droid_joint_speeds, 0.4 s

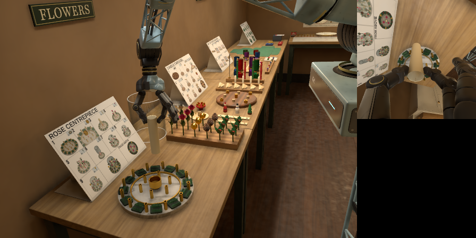R joints -10 62 -44 92 60 63 113, 741 -167 235, -3 25 -97, -99 -13 0, 33, tips 0 -30 176, 30 96 176, 0 26 178, -30 95 176. Torso joints 732. Camera 377 817 692, 23 -88 -41, -97 -22 -7

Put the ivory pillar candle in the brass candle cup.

[-0.34, -0.17, 0.05, 0.29, -0.02, -0.13, -0.08, 0.88, 0.000, 0.000, 0.000, 0.000, 0.000, 0.000, 0.000, 0.000, 0.000, 0.000, 0.000, 0.000, 0.001]
